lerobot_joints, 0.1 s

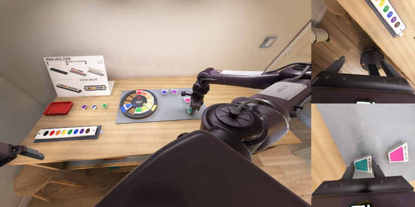R joints 76 110 -101 108 -65 -3 -130, 245 -539 30, 0 0 -100, 60 -80 0, 49. L joints 136 45 -131 111 -73 26 149, 454 235 227, 0 0 -100, 0 -100 0, 110. Torso joints 769. Base. Head -44 50. Camera 109 -55 626, 46 -44 -77, -69 -72 0
{"right_j1.pos": 75.6, "right_j2.pos": 110.4, "right_j3.pos": -101.4, "right_j4.pos": 108.2, "right_j5.pos": -64.8, "right_j6.pos": -2.7, "right_j7.pos": -130.0, "right_grip.pos": 45, "left_j1.pos": 135.5, "left_j2.pos": 44.6, "left_j3.pos": -131.2, "left_j4.pos": 111.4, "left_j5.pos": -72.9, "left_j6.pos": 26.2, "left_j7.pos": 149.3, "left_grip.pos": 100, "t1.pos": 769.1, "forward.pos": 0.0, "left.pos": 0.0, "turn_left.pos": 0.0, "pan.pos": -43.9, "tilt.pos": 50.1}

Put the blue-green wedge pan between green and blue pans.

{"right_j1.pos": 75.9, "right_j2.pos": 111.7, "right_j3.pos": -98.4, "right_j4.pos": 109.7, "right_j5.pos": -67.8, "right_j6.pos": -2.2, "right_j7.pos": -129.5, "right_grip.pos": 33, "left_j1.pos": 135.6, "left_j2.pos": 44.7, "left_j3.pos": -131.2, "left_j4.pos": 111.5, "left_j5.pos": -72.9, "left_j6.pos": 26.2, "left_j7.pos": 149.2, "left_grip.pos": 100, "t1.pos": 769.1, "forward.pos": 0.0, "left.pos": 0.0, "turn_left.pos": 0.0, "pan.pos": -43.9, "tilt.pos": 50.1}
